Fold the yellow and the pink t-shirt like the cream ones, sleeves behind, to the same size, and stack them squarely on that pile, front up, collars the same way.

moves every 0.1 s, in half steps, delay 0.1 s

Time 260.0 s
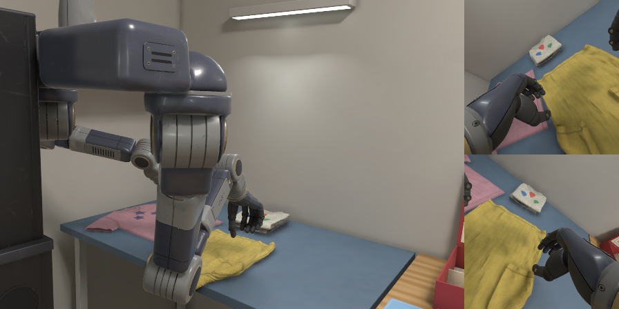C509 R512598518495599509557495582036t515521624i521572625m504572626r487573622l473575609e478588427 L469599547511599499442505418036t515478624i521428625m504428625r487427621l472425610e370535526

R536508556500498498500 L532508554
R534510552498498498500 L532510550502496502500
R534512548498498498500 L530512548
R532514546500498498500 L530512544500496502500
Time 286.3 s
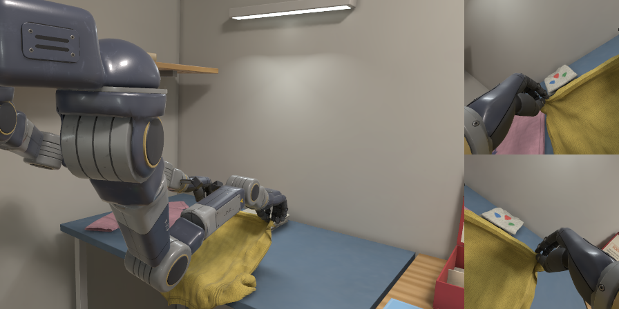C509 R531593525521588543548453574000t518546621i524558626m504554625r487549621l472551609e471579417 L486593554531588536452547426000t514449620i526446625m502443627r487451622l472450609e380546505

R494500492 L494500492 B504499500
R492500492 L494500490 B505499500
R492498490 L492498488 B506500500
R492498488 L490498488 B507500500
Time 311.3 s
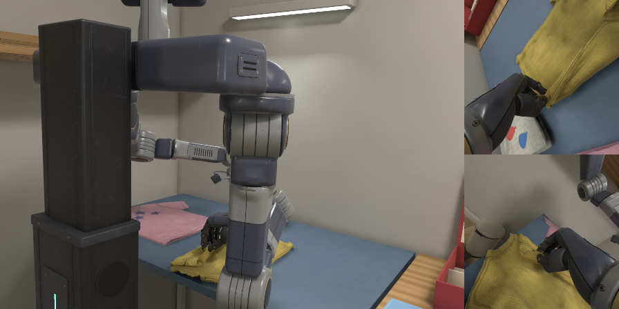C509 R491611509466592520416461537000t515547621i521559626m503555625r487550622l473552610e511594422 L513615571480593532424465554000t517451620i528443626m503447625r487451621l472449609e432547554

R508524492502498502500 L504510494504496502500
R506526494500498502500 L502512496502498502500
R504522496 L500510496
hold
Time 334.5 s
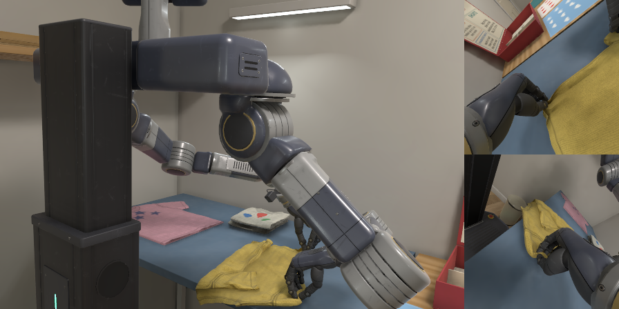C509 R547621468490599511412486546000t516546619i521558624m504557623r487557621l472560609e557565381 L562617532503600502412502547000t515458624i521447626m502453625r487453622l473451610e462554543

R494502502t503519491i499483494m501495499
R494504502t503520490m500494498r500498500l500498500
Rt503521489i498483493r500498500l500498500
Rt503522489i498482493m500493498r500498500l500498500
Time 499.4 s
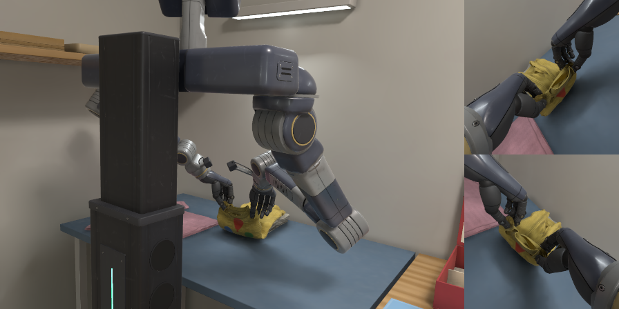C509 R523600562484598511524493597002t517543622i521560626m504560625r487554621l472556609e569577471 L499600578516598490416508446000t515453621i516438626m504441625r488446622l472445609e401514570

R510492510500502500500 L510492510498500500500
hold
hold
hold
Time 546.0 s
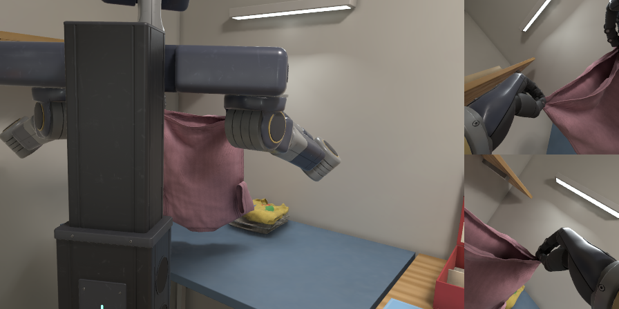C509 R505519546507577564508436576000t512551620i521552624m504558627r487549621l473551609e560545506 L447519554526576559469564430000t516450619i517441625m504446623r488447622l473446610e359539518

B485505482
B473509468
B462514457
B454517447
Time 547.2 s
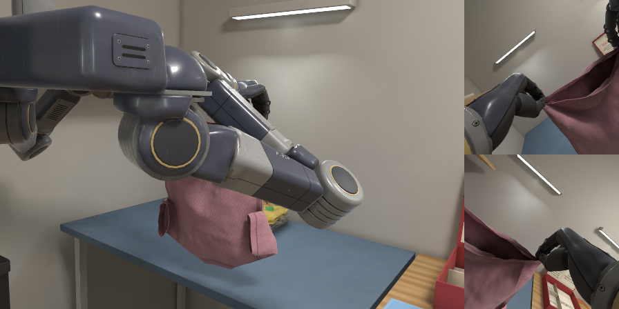C509 R510519465536576554542436564000t512551620i521551624m504558627r487549621l473551609e540545405 L462519499550576541441565452000t516450619i517441625m504446623r488447622l473446610e368539507

B478508473
B489504486
hold
hold
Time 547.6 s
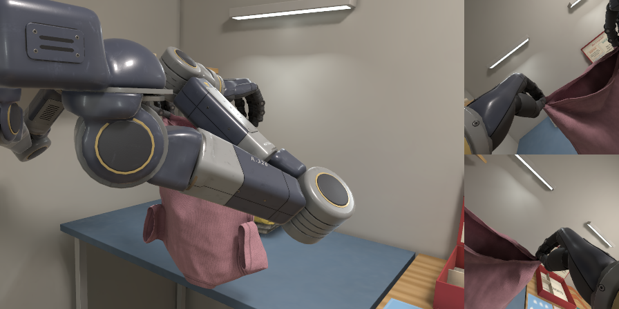C509 R508519457538577552545436562000t512551620i521551624m504558627r487549621l473551609e535545394 L462519493553576538438565455000t516450619i517441625m504446623r488447622l473446610e369539506

hold
Rl500499500
hold
hold
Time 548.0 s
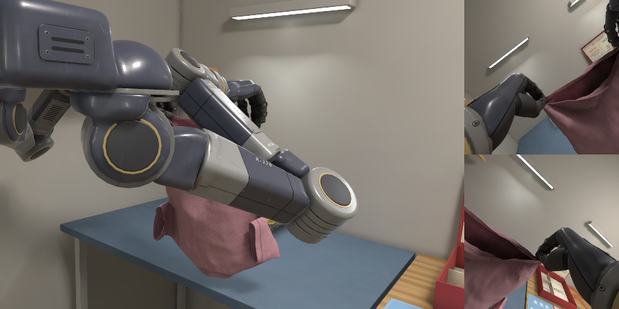C509 R509519457538577551545436562000t512551620i521551624m504558627r487549621l473551609e535545395 L462519493552576538438565455000t516450619i517441625m504446623r488447622l473446610e369539506

hold
L500500500
hold
hold
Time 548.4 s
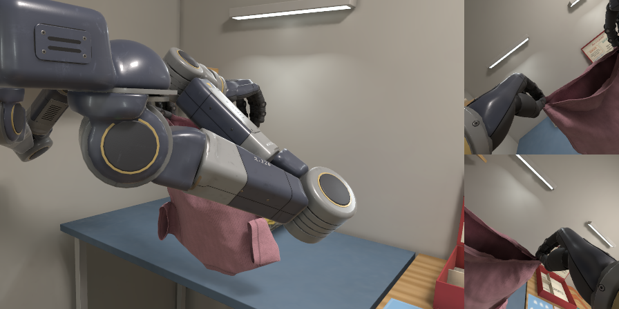C509 R509519457538577551545436562000t512551620i521551624m504558627r487549621l473550609e535545395 L462519494552576538438564455000t516450619i517441625m504446623r488447622l473446610e368539506

hold
hold
hold
hold
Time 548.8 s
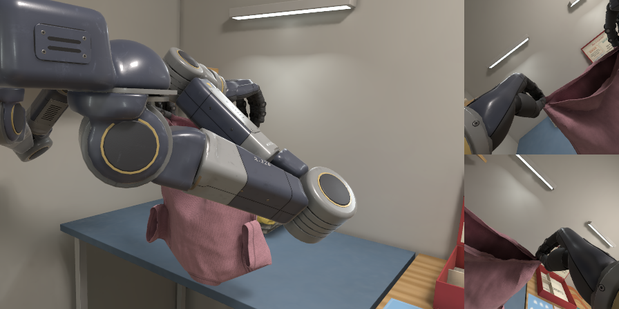C509 R509519457538577551545436562000t512551620i521551624m504558627r487549621l473550609e535545395 L462519493552576538438565455000t516450619i517441625m504446623r488447622l473446610e368539506

hold
hold
hold
hold
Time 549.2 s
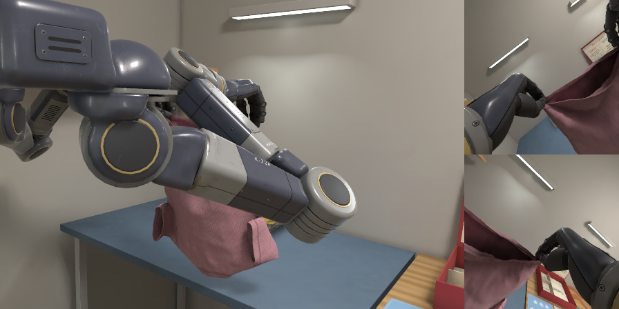C509 R509519457538577551545436562000t512551620i521551624m504558627r487549621l473550609e535545395 L462519493552576538438565455000t516450619i517441625m504446623r488447622l473446610e368539506

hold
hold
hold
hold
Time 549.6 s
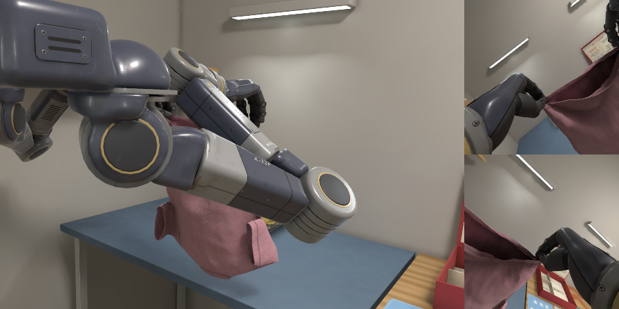C509 R509519457538577551545436562000t512551620i521551624m504558627r487549621l473550609e535545395 L462519493552576538438565455000t516450619i517441625m504446623r488447622l473446610e368539506

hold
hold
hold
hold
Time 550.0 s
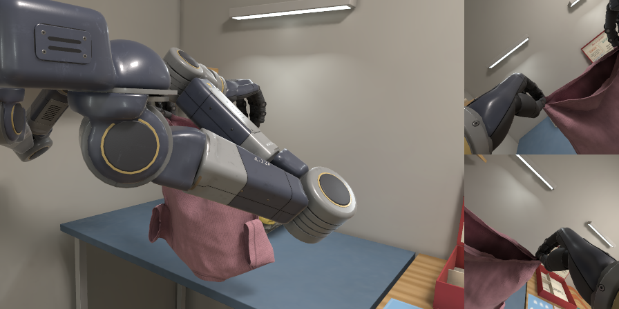C509 R509519457538577551545436562000t512551620i521551624m504558627r487549621l473550609e535545395 L462519493552576538438565455000t516450619i517441625m504446623r488447622l473446610e368539506

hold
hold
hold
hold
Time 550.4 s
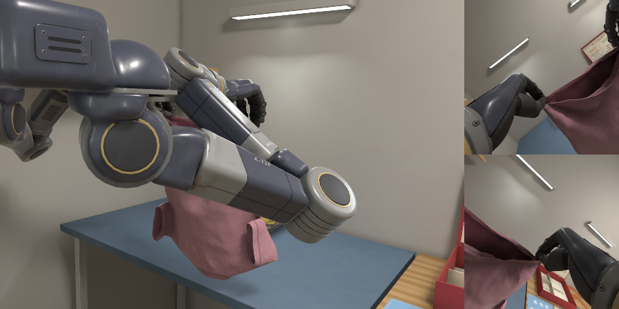C509 R509519457538577551545436562000t512551620i521551624m504558627r487549621l473550609e535545395 L462519493552576538438565455000t516450619i517441625m504446623r488447622l473446610e368539506

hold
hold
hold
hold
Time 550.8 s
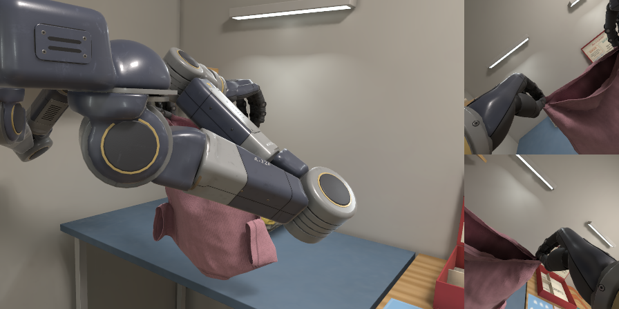C509 R509519457538577551545436562000t512551620i521551624m504558627r487549621l473550609e535545395 L462519493552576538438565455000t516450619i517441625m504446623r488447622l473446610e368539506

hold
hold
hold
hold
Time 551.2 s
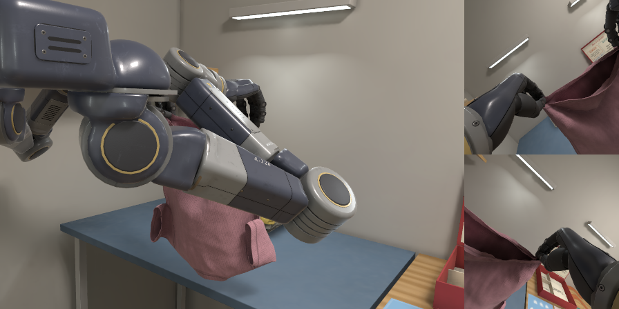C509 R509519457538577551545436562000t512551620i521551624m504558627r487549621l473550609e535545395 L462519493552576538438565455000t516450619i517441625m504446623r488447622l473446610e368539506

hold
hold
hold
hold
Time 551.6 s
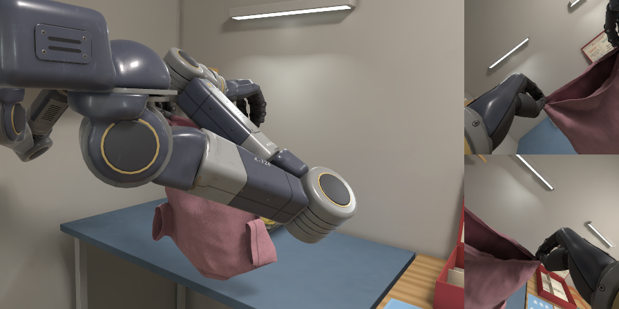C509 R509519457538577551545436562000t512551620i521551624m504558627r487549621l473550609e535545395 L462519493552576538438565455000t516450619i517441625m504446623r488447622l473446610e368539506

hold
R494500500 L494498500
R490500504502498500500 L490498502
R486500508 L484500506
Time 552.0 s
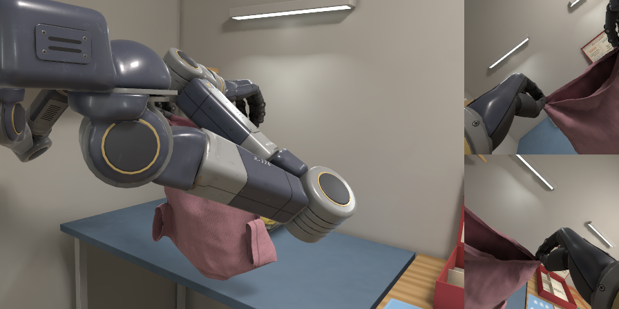C509 R508519458538576552545435562000t512551620i521551624m504558627r487549621l473550609e535545396 L461519494552576538438564455000t516450619i517441625m504446623r488447622l473446610e367540505

R484500508500498500500 L480500510500498500500
R480502512 L478502510
R478504516500498500500 L476504512
R476506518 L472506514500498500500
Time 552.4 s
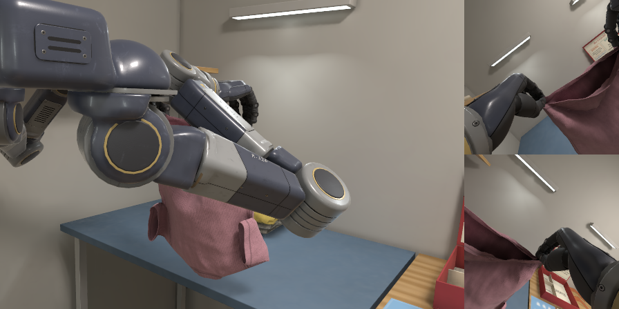C509 R504520461537577553544436563000t512551620i521551624m504558627r487549621l473550609e534544400 L457520497552576538438564455000t516450619i517441625m504446623r488447622l473446610e361544502

R474508518500498500500 L470508516
R472510518500496500500 L470510516500498500500
R474512518 L470512516500496500500e462528470
R474516518500498500500e492500516 L470514516
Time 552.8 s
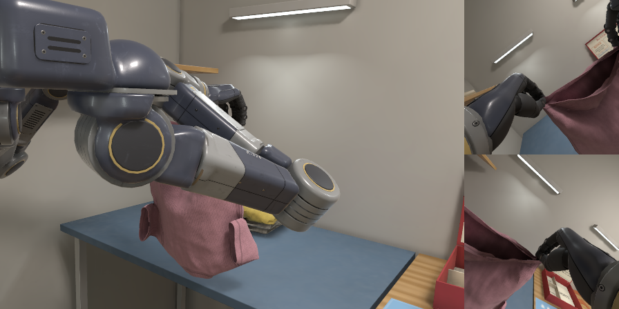C509 R498522466536577553543436563000t512551620i521551624m504558627r487549621l473550609e531543406 L450522501551577539440564453000t516450619i517441625m504446623r488447622l473446610e353550496

R476518518500496500500e492504510 L472518516
R478520516e492510508 L474520514500498500500
R480522516500496500500e494512504 L478522512
R486524514500496500500 L482524512500498502500
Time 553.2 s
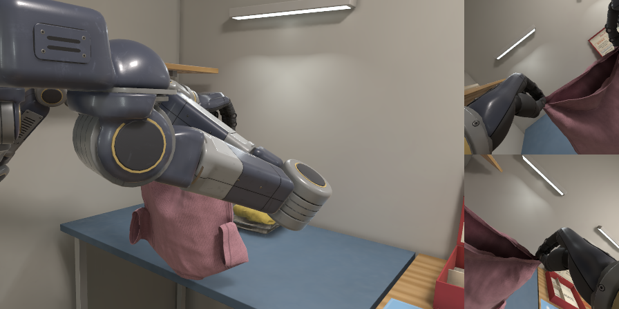C509 R493527470535577554541436565000t512551620i521551624m504558627r487549621l473550609e529545408 L444527505551577540440564452000t516450619i517441625m504446623r488447622l473446610e347559486

R490528514500496502500 L486528512500498502500
R494534516 L490534514500498502500
R498540518498498502500 L494540516500498502500
R500542518498496502500 L498542516498498502500
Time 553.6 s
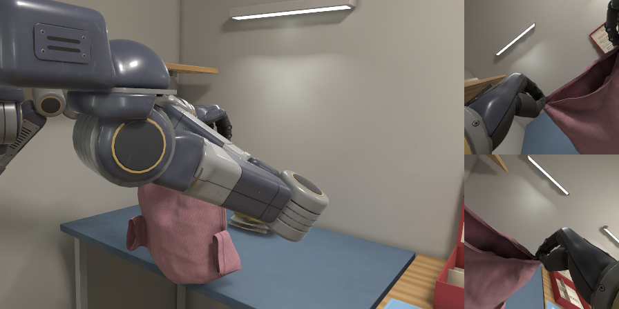C509 R491535474533578554540437566000t512551620i521551624m504558627r487549621l473550609e528550405 L442535508549577540440563451000t516450619i517441625m504446623r488447622l473446610e346568476

R504540518498496502500e504520474 L502540516498498502500
R506538516498498502500e504516476 L504538516498498504500
R508536516498498502500 L506536516
R508534516498498502500 L508534516498500502500e504514480
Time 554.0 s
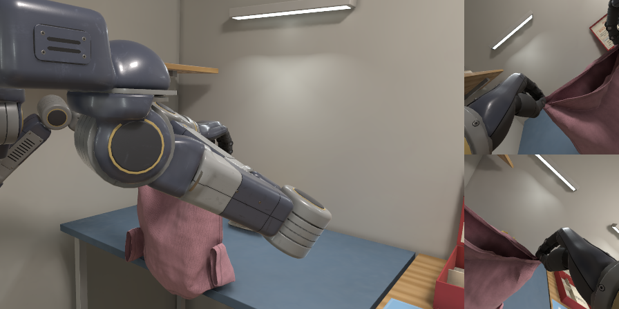C509 R492544479531579553540439568000t512551620i521551624m504558627r487549621l473550609e528555400 L443544513547579539439561449000t516450619i517441625m504446623r488447622l473446610e348574469

R510532516 L510532518498500502500
R512530520498500500500 L512530520498498502500
R514532522496500502500 L514532522
R516532522 L516530522500500502500
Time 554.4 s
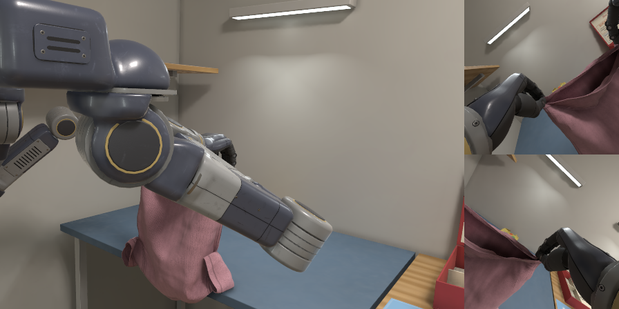C509 R495552484530581551540441570000t512551620i521551624m504558627r487549621l473550609e528558397 L446552518546580538439560448000t516450619i517441625m504446623r488447622l473446610e349577466

R516530522498498502500e504504484 L516530522498500504500
R518528522498498502500 L516528522
R520528524 L518528524498498502500
R518528526498498502500 L518528526
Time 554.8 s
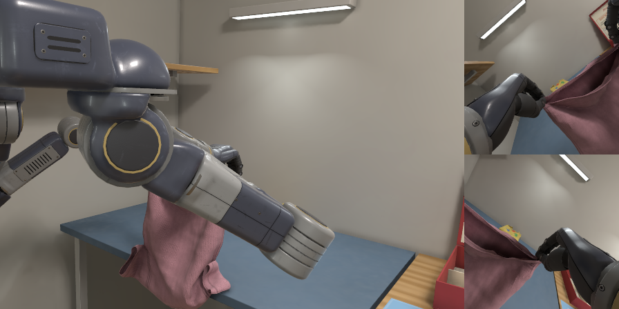C509 R499559490528582550540442571000t512551620i521551624m504558627r487549621l473550609e528559394 L449559523544582537438557447000t517449619i517441625m504446623r488447622l473446610e352578467

R520528526 L518528526500498502500
R520528526498500500500 L520528526498498502500
R520528526498500500500 L520528526498500502500e510496518
R518526526498498502500 L518528526500500502500e508494518
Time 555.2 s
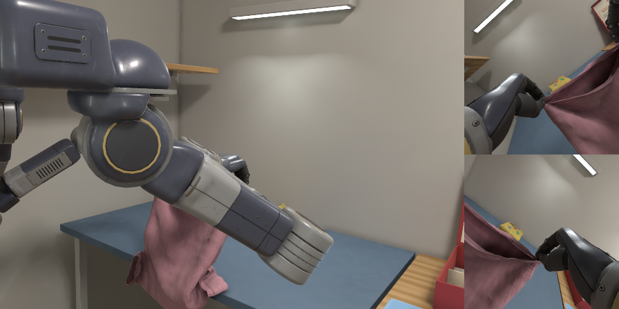C509 R503565496527583549540444573000t512551620i521551624m504558627r487549622l473550609e528561393 L454566530542583536437555445000t517449619i517441625m504446623r488447622l473446610e355579470

R518528526498498502500e502496504 L518526526500498502500
R520528526498500502500 L520526526498498502500
R520528524498500502500 L520528526498500502500
R518528524498498502500 L518528524498500502500
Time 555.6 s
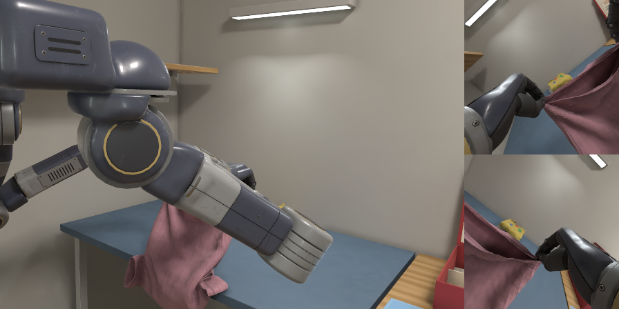C509 R508573503525585547540447574000t512551620i521551624m504558627r487549621l473550609e527560394 L459573537540585535437553444000t517449619i517441625m504446623r488447622l473446610e358578473

R516528524 L516528524
R516528524498500500500 L516528524500498502500
R518528524498500502500 L516528524
R518526524498498502500e498494510 L518528524498500502500
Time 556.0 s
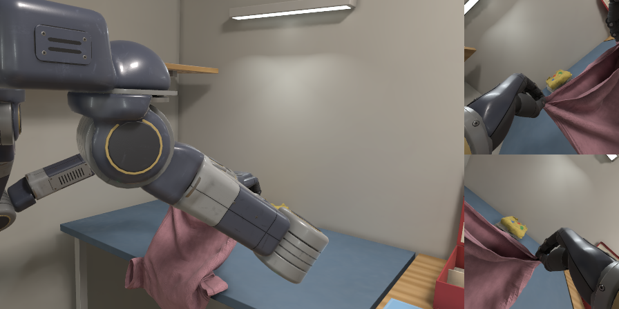C509 R512579509524586546540448575000t512551620i521551624m504558627r487549621l473550609e526561396 L462579542539585535436552443000t517449619i517441625m504446623r488447622l473446610e361578476

R518526524e500492512 L518528524498500502500
R518528524498500500500 L518526524500498502500
R516528524498500502500 L516528524498498502500
R516526524498498502500 L516528524498500502500
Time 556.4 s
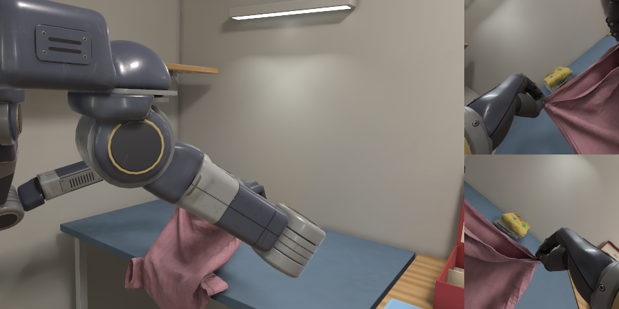C509 R516586515523587544540450577000t512551620i521551624m504558627r487549621l473550609e525560399 L466586548537587533436550442000t517449619i517441625m504446623r488447622l473446610e364576480

R518528522 L516526524500500502500
R518526522498498500500 L516524524500500502500
R516524522 L516524522498500502500
R516522522498500502500 L516524520
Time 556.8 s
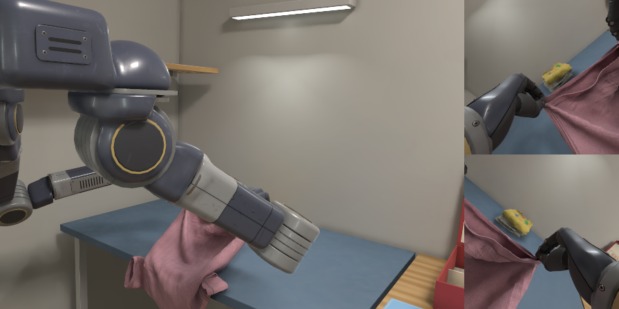C509 R519592520522588543540452578000t512551620i521551624m504558627r487549621l473550609e524560402 L470592554536588532435548441000t517449619i517441625m504446623r488447622l473446610e368575484

R516522520 L516522520500498502500
R514520518e494490518 L514520518500498502500e516486518
R512518516498498500500e496490518 L512518516e514484520
R512516514e494494518 L510516516498500500500e516490516
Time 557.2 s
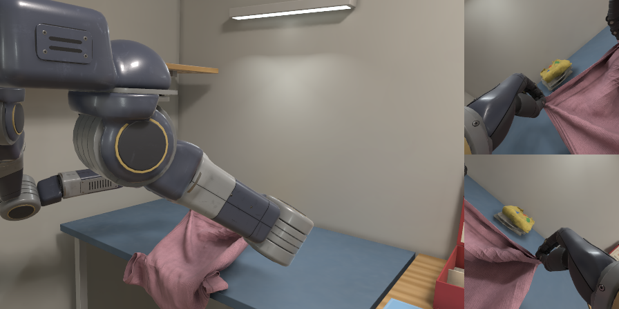C509 R523597525521588542539453579000t512551620i521551624m504558627r487549621l473550609e522558406 L473597559534588532435547440000t517449619i517441625m504446623r488447622l473446610e371572487

R510514512 L510514514e516492512
R508512510500500502500 L510512510500500502500
R508510508 L506510508
R506506506500500500500 L504506504
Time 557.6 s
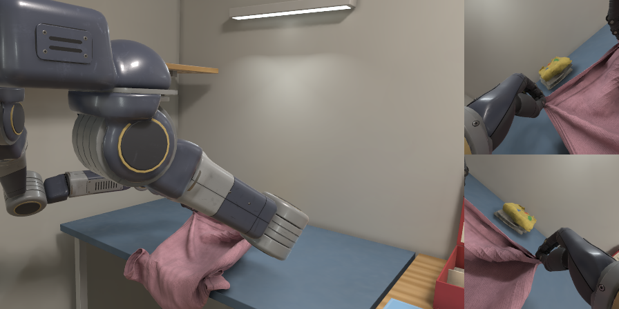C509 R525600528520589541540454580000t512551620i521551624m504558627r487549621l473550609e521558409 L475600562533589531434546440000t517449619i517441625m504446623r488447622l473446610e374571489

R504504504 L502504502
L502500500
hold
L500498498
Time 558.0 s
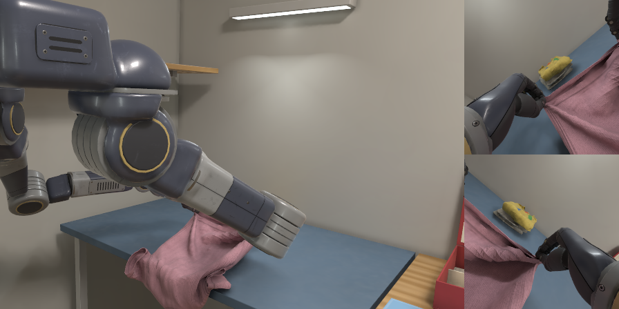C509 R525601529520589541540454580000t512551620i521551624m504558627r487549621l473550609e520558410 L476601563533589531434546440000t517449619i517441625m504446623r488447622l473446610e375571489

hold
hold
hold
hold
R500500496
hold
R500498496
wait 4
R498498496 L498498496 B501500500
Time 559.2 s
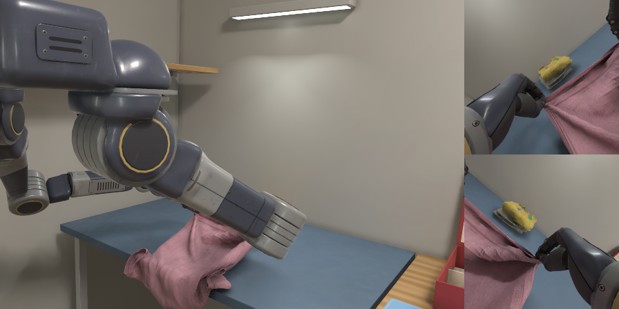C509 R525601529520589541540454580000t512551620i521551624m504558627r487549621l473550609e520558409 L476601563533589531434546440000t517449619i517441625m504446623r488447622l473446610e375571490

R496498494 L496498494 B502500500
R496500494 L496498492 B503500500
R496500492 L496498492 B504500500
R494498490 L494498492 B505500500
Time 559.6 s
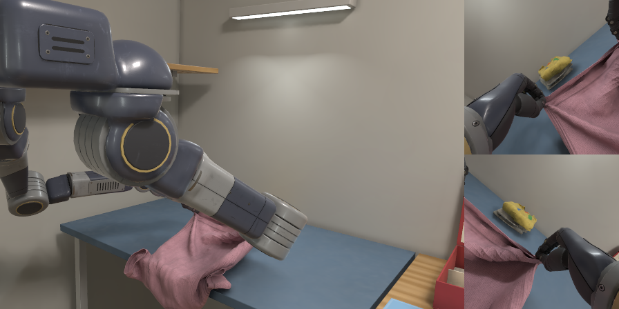C509 R525601529520589541540454580000t512551620i521551624m504558627r487549621l473550609e521559409 L476601563534589531434546440000t517449619i517441625m504446623r488447622l473446610e375571490

R492498490 L492498490 B506500500
R492498488 L490500488 B506499500
R490498486 L490500486 B507499500
R488498484 L490498484 B508500500
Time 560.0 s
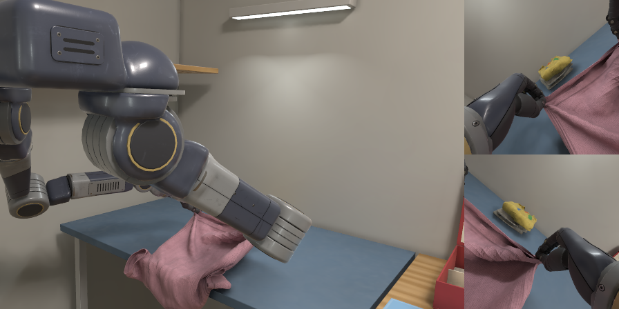C509 R525601529520589541540454580000t512551620i521551624m504558627r487549621l473550609e524560410 L475601563533589531434546440000t517449619i517441625m504446623r488447622l473446610e375573489

R488500484 L488496484 B509500500
R486500484 L486500484 B510499500
R486498482 L486500482 B511499500
R488500480e506502490 L486498480 B511500500
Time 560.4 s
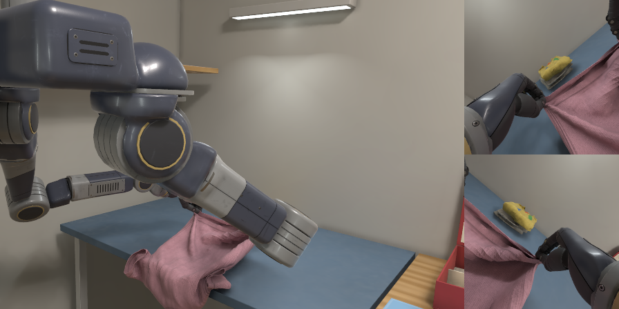C509 R525601529520589541540454579000t512551620i521551624m504558627r487549621l473550609e527562410 L475601563533589531434546440000t517449619i517441625m504446623r488447622l473446610e375575489

R484500480 L484498480 B512500500
R482496480 L482498480 B513499500
R482498478 L482498478 B513499500
R484500478 L482498476 B514499500
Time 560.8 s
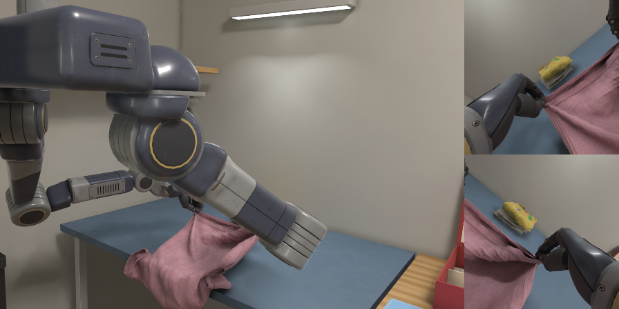C509 R525601529520589541540454580000t512551620i521551624m504558627r487549621l473550609e531564412 L475601563533589531434546440000t517449619i517441625m504446623r488447622l473446610e375578489

R482500476 L480498476e484504484 B514500500
R480500476 L480500476 B515500500
R478498476 L480498476498500500500 B515499500
R478498474 L480498476 B516499500
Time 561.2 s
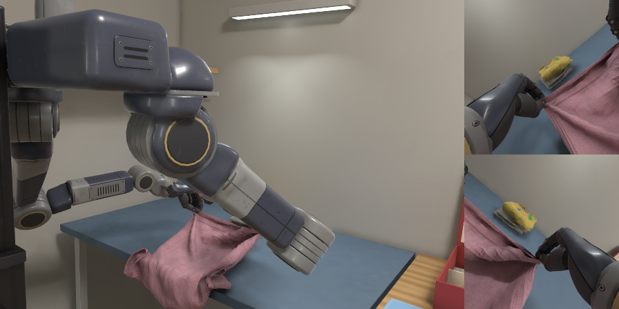C509 R525601529520589541540454579000t512551620i521551624m504558627r487549621l473550609e535567413 L475601563533589531435545440000t517449619i517441625m504446623r488447622l473446610e376580489

R480500474 L480498474 B516499500
R480500474e502504488 L480498472 B516499500
R478498474e502504488 L478498474 B516499501
R478498474 L478498474 B517500500
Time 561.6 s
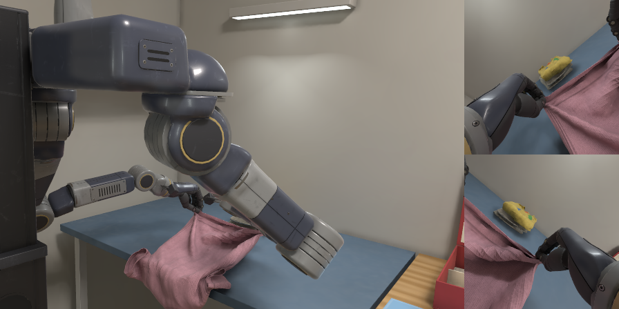C509 R525601529520589541540454580000t512551620i521551624m504558627r487549621l473550609e539569415 L475601563533589531435545439000t517449619i517441625m504446623r488447622l473446610e378582488

R478498474 L478500474 B517500500
R478500474 L478500474 B517499500
R478500474 L478498472 B517499500
R478498472 L478498472 B517499500
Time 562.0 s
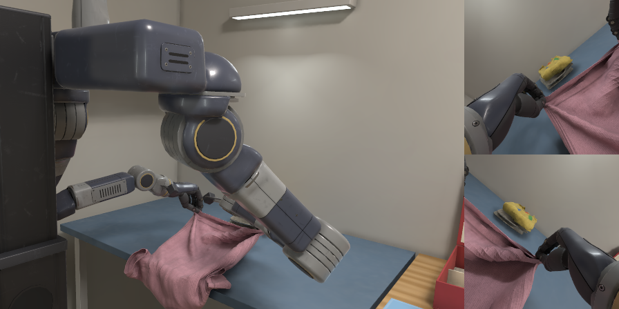C509 R525601529520589541540454580000t512551620i521551624m504558627r487549621l473550609e543572417 L475601563533589531435545439000t517449619i517441625m504446623r488447622l473446610e380584486

R478498472 L478498474 B516499500
R478500474e498506488 L476498474 B516499500
R478500474 L478498474 B516499500
R478498476 L480500476 B516499500
